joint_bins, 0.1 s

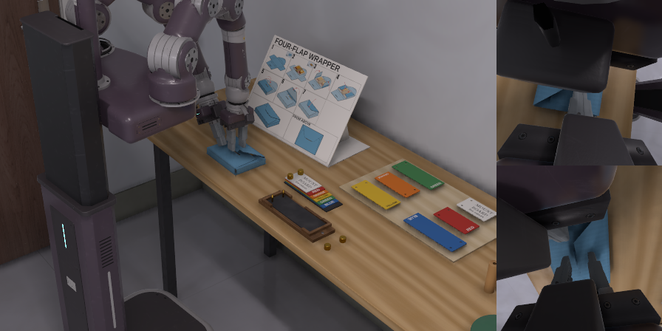R joints -21 53 42 76 1 10 -63, 389 -60 51, -2 0 -100, 99 -12 -2, 30. L joints -13 47 81 34 69 34 -147, 377 -2 40, -6 -53 -85, -99 10 0, 0. Torso joints 869. Base. Camera -1046 -1660 1312, 58 62 -53, 73 -68 0

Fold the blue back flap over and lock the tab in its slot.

128 130 127 126 123 128 133 82 128 128 128 128 128 128 128 0 128 128 128 128
